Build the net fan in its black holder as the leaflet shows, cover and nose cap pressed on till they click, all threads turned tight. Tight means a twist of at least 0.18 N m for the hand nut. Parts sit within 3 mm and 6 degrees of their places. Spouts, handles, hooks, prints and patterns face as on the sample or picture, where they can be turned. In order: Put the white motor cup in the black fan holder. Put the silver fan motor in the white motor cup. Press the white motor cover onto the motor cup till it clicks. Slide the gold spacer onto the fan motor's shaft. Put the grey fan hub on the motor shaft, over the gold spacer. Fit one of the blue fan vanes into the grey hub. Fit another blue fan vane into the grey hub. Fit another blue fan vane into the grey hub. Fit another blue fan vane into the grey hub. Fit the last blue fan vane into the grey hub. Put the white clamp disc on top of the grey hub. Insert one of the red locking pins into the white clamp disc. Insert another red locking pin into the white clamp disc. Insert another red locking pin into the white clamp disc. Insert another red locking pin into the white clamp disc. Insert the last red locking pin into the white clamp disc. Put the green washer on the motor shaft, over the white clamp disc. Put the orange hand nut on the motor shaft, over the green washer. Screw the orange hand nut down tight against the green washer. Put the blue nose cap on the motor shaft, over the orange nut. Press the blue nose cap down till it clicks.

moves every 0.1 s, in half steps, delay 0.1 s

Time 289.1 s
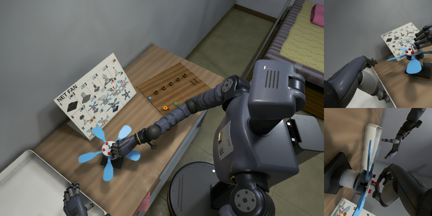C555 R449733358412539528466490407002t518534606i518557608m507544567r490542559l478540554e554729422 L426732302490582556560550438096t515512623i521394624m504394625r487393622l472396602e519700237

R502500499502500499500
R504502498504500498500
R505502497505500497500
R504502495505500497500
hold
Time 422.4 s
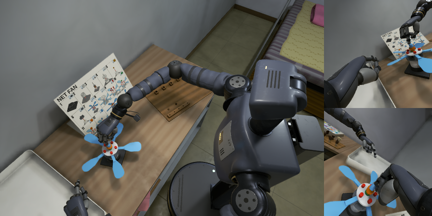C555 R444724360484593467440464429000t521544580i517551625m506544574r490540566l478538559e525681444 L427732302489582556560550438000t533422595i529391622m506460564r490463559l478462555e519700237

hold
Ri500499500
R501524502
R501518502i500499500
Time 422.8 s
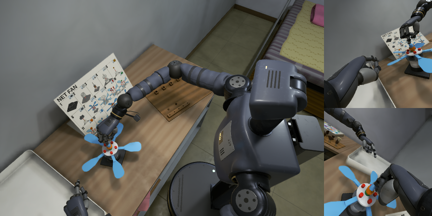C555 R444724360483593467440464429000t521544580i517550625m506544574r490540566l478538559e525681444 L427732302489582556560550438000t533422595i529391622m506460564r490463559l478462555e519700237

R503512501i500498499
R503506501
R502502504e500488504
R501496502i500497499e499488503
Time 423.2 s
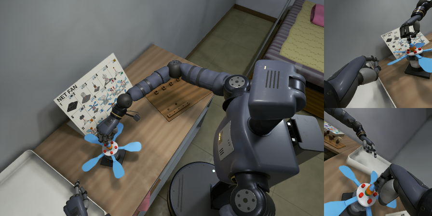C555 R444724360484593467439465429000t521544580i517550625m506544574r490540566l478538559e525681444 L426732302490582556560550438000t533422595i529391622m506460564r490463559l478462555e519700237

R501492502i500502501
R502490499i500501501
R500492500i500499500
hold
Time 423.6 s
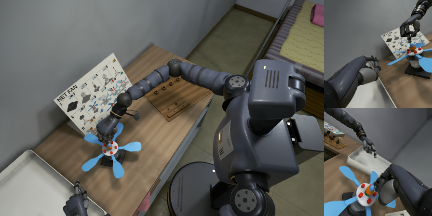C555 R444723360485593468439465429000t521544580i517550625m506544574r490540566l478538559e525679445 L426732302490582556560550438000t533422595i529391622m506460564r490463559l478462555e519700237

hold
hold
R501498497512500493500
R499496494526502489500
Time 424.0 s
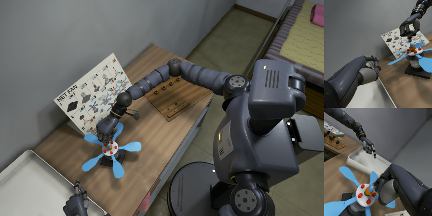C555 R444722360485593468439466428000t521544580i517548625m506544574r490540566l478538559e525679445 L426732302490582556560550438000t533422595i529391622m506460564r490463559l478462555e519700237

R498492492529502487500
R500496491531502486500
R498496492531502486500
R497496495527502488500
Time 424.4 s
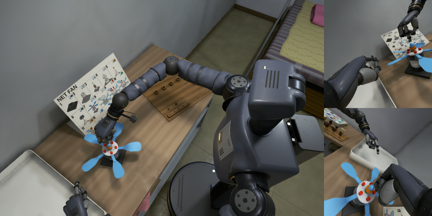C555 R444722359492598484436483425000t521544580i517548625m506544574r490540566l478538559e519670439 L426732302490582556560550438000t533422595i529391622m506460564r490463559l478462555e519700237

R500496496518500491500
R502498499507500496500
hold
hold
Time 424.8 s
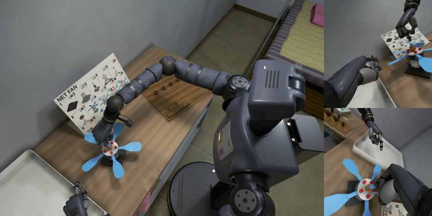C555 R444721359501600500435501424000t521544580i517548625m506544574r490540566l478538559e515665434 L426732302490582556560550438000t533422595i529391622m506460564r490463559l478462555e519700237

hold
Rt499500508i499508502m500500504
Rt498491529i500527504m499504521
R500500500t495467542i504545502m498525542
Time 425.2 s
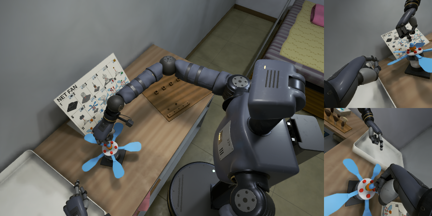C555 R445721359500600500435500424000t521544581i517548625m506544575r490540566l478538559e515665434 L426732302490582556560550438000t533422595i529391622m506460564r490463559l478462555e519700237

Rt495450532i505546498m500548542l501501500
Rt497456513i505529497m501556526
Rt499474500i504519496m502535507
Rt499489498m501518500
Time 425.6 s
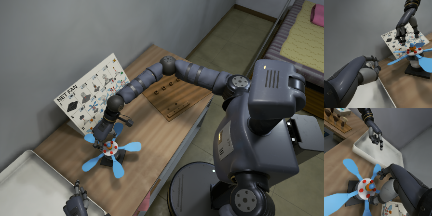C555 R444721359500600500435500424078t516499625i521595627m505589625r490540566l479539559e515666434 L426732302490582556560550438000t533422595i529391622m506460564r490463559l478462555e519700237

hold
hold
R500502500t500504501i500496500m500495500
R500506500t500511501i500488500m500487500
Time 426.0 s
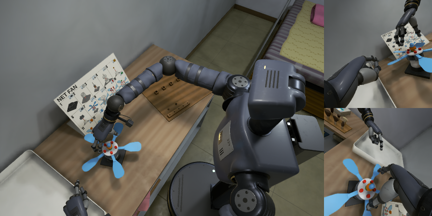C555 R444721359500600500435500424096t515488623i523604625m506606625r490540566l479539559e515666434 L426732302490582556560550438000t533422595i529391622m506460564r490463559l478462555e519700237

R500508500t500513501m500487500
R500506500t500512500i500494498m500488500
R500506500t500512500i500491499m500488500
R500506500t500512500i500487500m500488500
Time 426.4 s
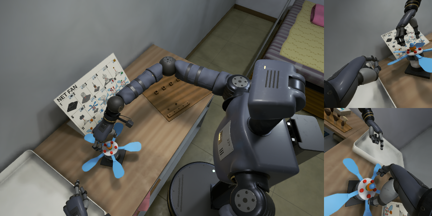C555 R444722359500600500435500424077t515500624i523592625m506593625r490540566l479539559e515666434 L426732302490582556560550438000t533422595i529391622m506460564r490463559l478462555e519700237

R500508500t500512500i500487500m500488500
R500506500t500511500i500488500m500488500e500496500
R502506499t500510500i500488500m500488500
R500504500t500509500i500494500m500495500
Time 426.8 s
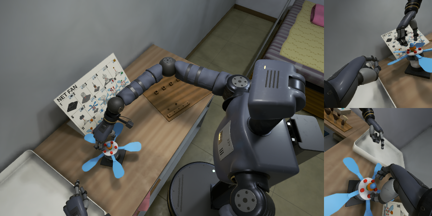C555 R444724359500600500435500424045t515516624i523576625m506576625r490540566l479539559e515667434 L426732302490582556560550438000t533422595i529391622m506460564r490463559l478462555e519700237

R501508502t500503500i500496500m500495500
R501508502t500503500i500497500
R500506500t500502499i500499500m500499500
R500506500t501512497i500495499m500495498r500500498l500500499
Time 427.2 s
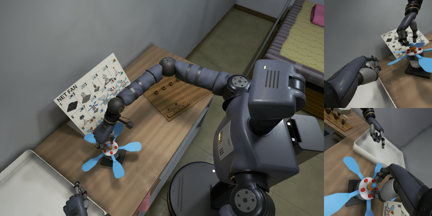C555 R444725359500600500435500424029t515524625i523568625m506568625r490540566l479539559e515667434 L426732302490582556560550438000t533422595i529391622m506460564r490463559l478462555e519700237

R500506500t500503500i500499500m500498500r501500500l501500500
R502506499t501509498i500496499m500495499r500500498l500500499
R502506499t499495501i500502501m500502501r500500501l500500501
R500506500t499496501
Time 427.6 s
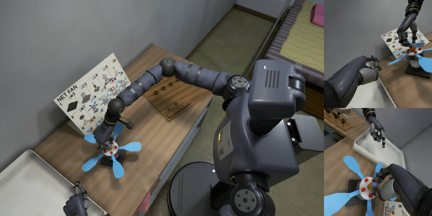C555 R444727359500600500435500424019t516531623i523565625m506564625r490540565l479539559e515668433 L426732302490582556560550438000t533422595i529391622m506460564r490463559l478462555e519700237

R500504500t499494502
Rt500498501
hold
hold
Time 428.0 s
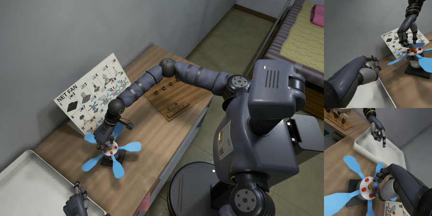C555 R444728359500600500435500424026t515526625i523567626m506567625r490540566l478539560e515668433 L426732302490582556560550438000t533422595i529391622m506460564r490463559l478462555e519700237

Rt500507500i500494500m500495500
R500500500
Rt500506500i500494500m500495500
Rt500501500i500494500m500495500
Ri500498499m500495500
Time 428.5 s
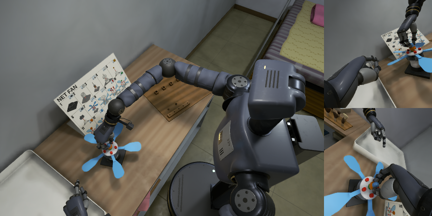C555 R444728359500600500435500424014t515532625i523561626m506561625r490540566l478539560e515668433 L426732302490582556560550438000t533422595i529391622m506460564r490463559l478462555e519700237

Rm500495500
Rm500495500
Rt501506499i500498500m500499500
Rt501507498m500500499r500500498l501500498
hold
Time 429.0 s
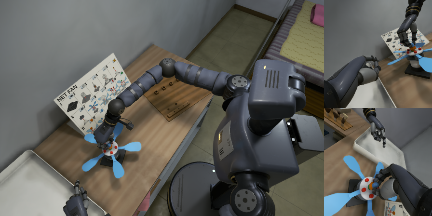C555 R444728359500600500435500424013t515531625i524560625m506557626r490540566l478539560e515668433 L426732302490582556560550438000t533422595i529391622m506460564r490463559l478462555e519700237

Rt500505498i500497499m500498498r500500498l500500498
Rt500504499r500501498
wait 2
R500498500
R500496500
hold
R500494500
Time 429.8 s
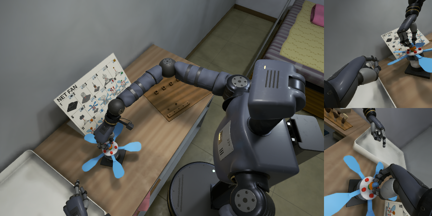C555 R444728359500600500435500424012t515531625i524559625m506558625r490541563l478539557e515668433 L426732302490582556560550438000t533422595i529391622m506460564r490463559l478462555e519700237

hold
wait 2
R502500499
R502502499m500499500l501500499
hold
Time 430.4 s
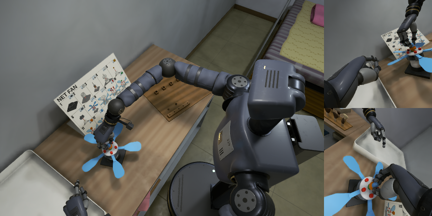C555 R444727359500600500435500424012t515531625i524559625m506557625r490541563l478539557e515668433 L426732302490582556560550438000t533422595i529391622m506460564r490463559l478462555e519700237

R500502500
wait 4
R502502499
hold
hold
hold
Rt501502500i499499500
Rt501500500i500500501m500499500
Rt500499500i500502500m500502500
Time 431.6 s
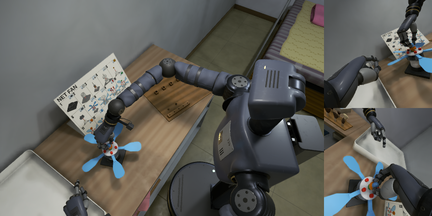C555 R444728359500600500435500424012t515531625i524559625m506557625r490541562l479539557e515668433 L426732302490582556560550438000t533422595i529391622m506460564r490463559l478462555e519700237

Rt500497500i500503500m500503500
Rt500496500i500504499m500505500
Rt500493500i500508500m500510500r500500501l500500501
Rt500486499i500515500m500517500r500500502l500500502
Rt500480499i500521500m500522500
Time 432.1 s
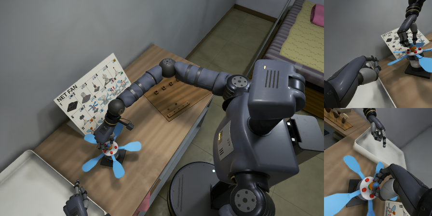C555 R444728359500600500435500424023t515526625i524565625m506564625r490541563l479539557e515668433 L426732302490582556560550438000t533422595i529391622m506460564r490463559l478462555e519700237

Rt500476500i500524500m500525500r500500502l500500502
Rt500475500i500525500m500525500
Rt501480499i500520499m500521500r500499501
Ri499511498
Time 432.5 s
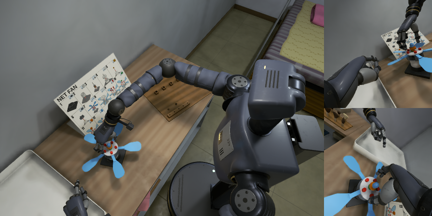C555 R444728359500600500435500424072t515503625i524590626m506590626r490541565l479539559e515668433 L426732302490582556560550438000t533422595i529391622m506460564r490463559l478462555e519700237

Rt500496499
hold
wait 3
R500498500
R500490500
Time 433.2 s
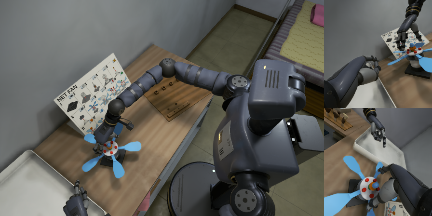C555 R444728359500600500435500424096t515487623i523606624m507606625r490540566l479539559e515668433 L426732302490582556560550438000t533422595i529391622m506460564r490463559l478462555e519700237

R500478500
R503464501
R506450503
R518442513e510464522
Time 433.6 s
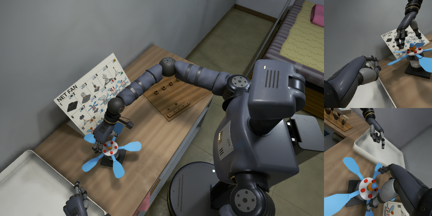C555 R445724359500600500435500424096t515487623i523606624m507606625r490540566l479539559e515666434 L426732302490582556560550438000t533422595i529391622m506460564r490463559l478462555e519700237

R537442528
R558452541
R573468552
R580480557
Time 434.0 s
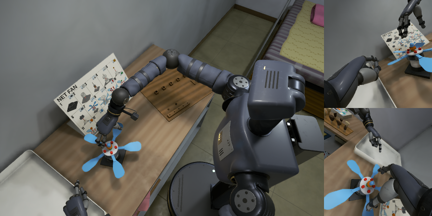C555 R450713363500600500435500424096t515487623i523606624m506606625r490540566l479539559e520660442 L426732302490582556560550438000t533422595i529391622m506460564r490463559l478462555e519700237

R583486558
R578488553
R571488548e561490551
R558490541e553490540
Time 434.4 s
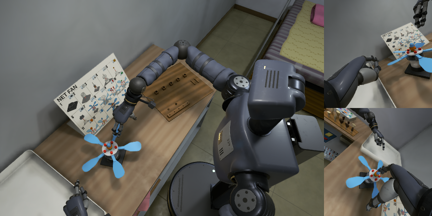C555 R469708376500600500435500424096t515487623i523606624m506606625r490540566l479539559e534658457 L426732302490582556560550438000t533422595i529391622m506460564r490463559l478462555e519700237

R547492534e547492532
R532496521
R514498509
hold
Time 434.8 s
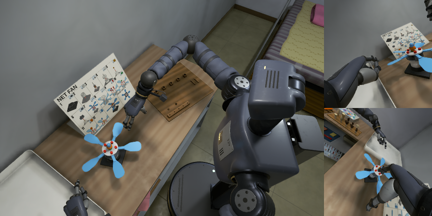C555 R479707383500600500435500424096t515487623i523606624m506606625r490540566l479539559e544657464 L426732302490582556560550438000t533422595i529391622m506460564r490463559l478462555e519700237

hold
hold
hold
R500498500
hold
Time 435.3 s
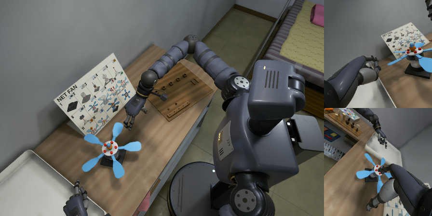C555 R479707383500600500435500424096t515487623i523606624m506606625r490540566l479539559e544657464 L426732302490582556560550438000t533422595i529391622m506460564r490463559l478462555e519700237

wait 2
Lt500502502m500500501
Lt499516516i498501501m500501512r500502504l500501501
Lt494542529i495502502m499490541r500501529l502504514
Lt489567527i493505503m499459556r497472558l500495540
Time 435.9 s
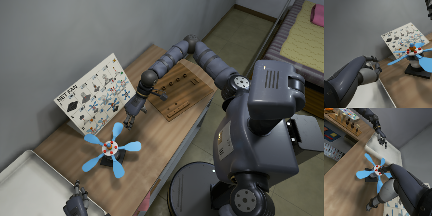C555 R479706383500600500435500424096t515487623i523606624m506606625r490540566l479539559e544657464 L426732302490582556560550438000t532431605i527391622m506462572r490464562l478463556e519700237

Lt487563514i495503502m498436544r497443556l496461551
Lt488548500m499447518r498439530l492429529
Lt492526496m500473502r500462505l495445507
Lt496514496m500490499r500483498
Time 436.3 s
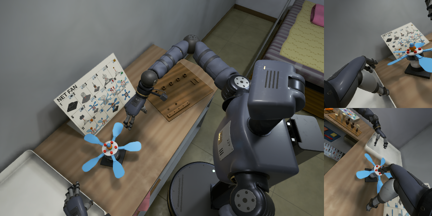C555 R479706383500600500435500424096t515487623i523606624m506606625r490540566l479539559e544657464 L426732302490582556560550438084t519498626i522395625m504404626r487415624l476426609e519700237

Lr500489498l500492496
Ll500494497
Lt500501500
Ll500499500
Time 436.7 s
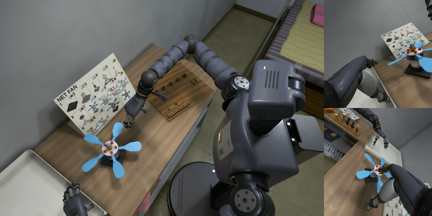C555 R479706383500600500435500424096t515487623i523606624m506606625r490540566l479539559e544657464 L426732302490582556560550438096t515512623i521396625m504394625r488394622l472396602e519700237

hold
hold
Ll500499500
hold
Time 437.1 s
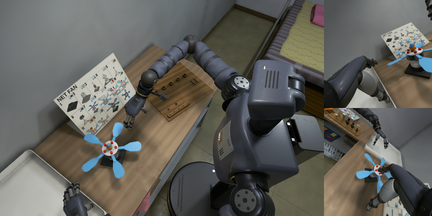C555 R479706383500600500435500424096t515487623i523606624m506606625r490540566l479539559e544657464 L426732302490582556560550438096t515512623i521396625m504394625r488394621l472396602e519700237

hold
hold
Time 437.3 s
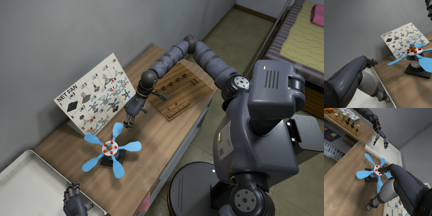C555 R479706383500600500435500424096t515487623i523606624m506606625r490540566l479539559e544657464 L426732302490582556560550438096t515512623i521396625m504394625r488394621l472397603e519700237

hold
hold
hold
hold
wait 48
done
